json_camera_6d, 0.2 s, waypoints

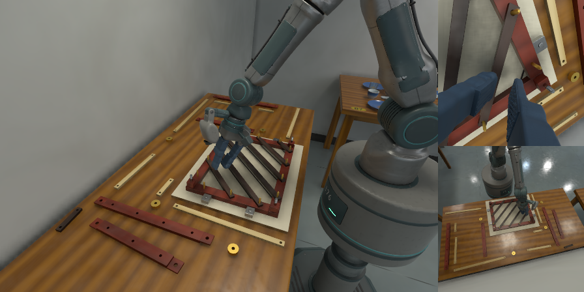R -7 60 783, -34 85 41, -85 -10 -51, 20. Base. Camera 576, 2 -83 -56
{"arm": {"position": [-0.007, 0.060, 0.783], "rotation": [0.395, 0.519, -0.758, -0.854, -0.095, -0.511], "gripper": 0.020}, "base": [0.000, 0.000, 0.000]}

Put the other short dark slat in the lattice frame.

{"arm": {"position": [-0.007, 0.042, 0.771], "rotation": [0.396, 0.516, -0.760, -0.853, -0.099, -0.512], "gripper": 0.020}, "base": [0.000, 0.000, 0.000]}
